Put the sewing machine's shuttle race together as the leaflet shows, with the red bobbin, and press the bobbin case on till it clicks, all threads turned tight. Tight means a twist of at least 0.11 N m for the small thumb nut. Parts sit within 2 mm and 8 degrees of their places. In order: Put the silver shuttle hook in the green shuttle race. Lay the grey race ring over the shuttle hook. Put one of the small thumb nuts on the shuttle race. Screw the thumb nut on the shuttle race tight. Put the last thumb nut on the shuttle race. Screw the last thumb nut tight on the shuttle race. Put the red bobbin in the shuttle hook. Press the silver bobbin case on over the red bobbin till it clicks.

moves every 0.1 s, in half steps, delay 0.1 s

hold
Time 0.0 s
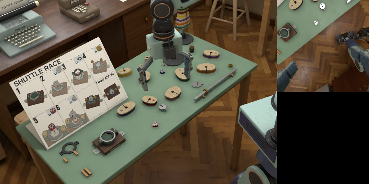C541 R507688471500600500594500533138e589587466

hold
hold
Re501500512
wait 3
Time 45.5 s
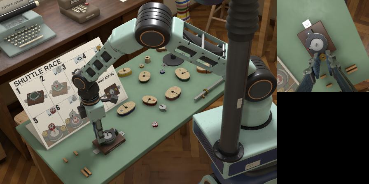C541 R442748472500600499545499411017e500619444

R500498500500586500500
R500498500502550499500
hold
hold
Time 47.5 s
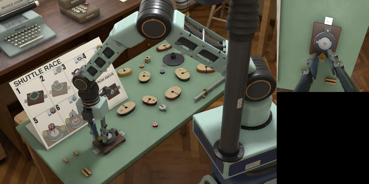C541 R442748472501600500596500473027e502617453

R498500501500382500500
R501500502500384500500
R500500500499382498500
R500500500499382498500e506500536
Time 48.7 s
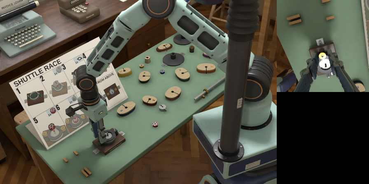C541 R441747472499600501426499567027e506618479

R499500498500382500500
R499500498498386501500
R500500500498396501500
R500500500500418500485
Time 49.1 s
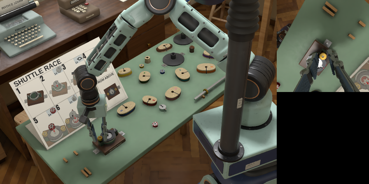C541 R441747472499600500400499497027e507621489

R502502499500484500500
R500502500500552500500
R501500502500594500500
R501500502500614500500
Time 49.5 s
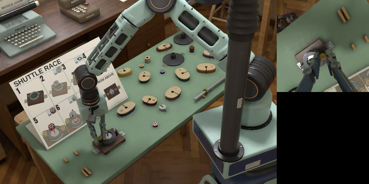C541 R441747472499600499404499471018e508622490

R500500500500618500500
R501500502502620499500
R501500502502620499500
R501500502500618500500
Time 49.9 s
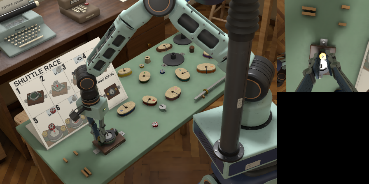C541 R441747472499600500416499554017e506619482

R501500502500616500500
R501500502502618499500
R502500501502620499500
R502502501502620499500
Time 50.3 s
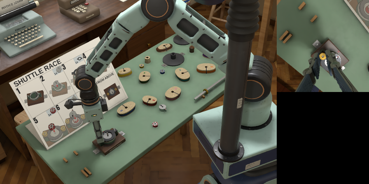C541 R441747472500600500488500599017e505617473

R502502501502618499500
R502502501500618500500
R502502501500618500500
R502500501502620499500
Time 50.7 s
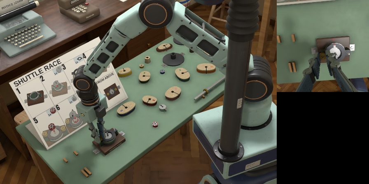C541 R441747472500600500570500572017e503616464

R502500501502618499500
R502500501502618499500
R502500501500620500500
R502500501500618500500e493510452
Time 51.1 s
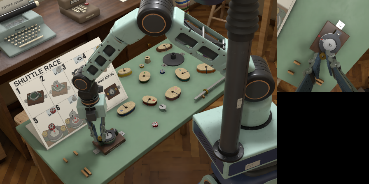C541 R441747472500600500600500490017e502616455

R502500501500620500500
R502500501501618498500
R502500501501618498500
R502500501502618499500
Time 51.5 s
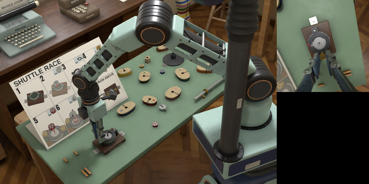C541 R441748472500600499555499417017e501619446

R502500501502604499500
R502500501500586500500
R502500501500550500500
R502500501500518500500
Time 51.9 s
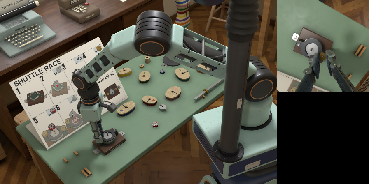C541 R441748472500600499488499401017e500621439

hold
hold
R502500501501464498510
R502500501501426498500
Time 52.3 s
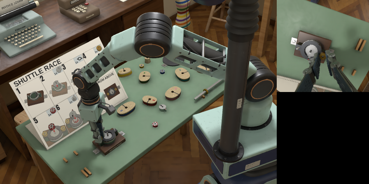C541 R441748472499600499473499404017e500621438

R502500501500400500500
R499500498500386500500
R499500498500380500500
R499500498500382500500
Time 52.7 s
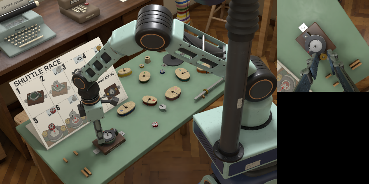C541 R442748472500600500540500408027e501619444

R502500501499382498500
R502500499499380498500
R498500501500380500500
R500500500500380500500
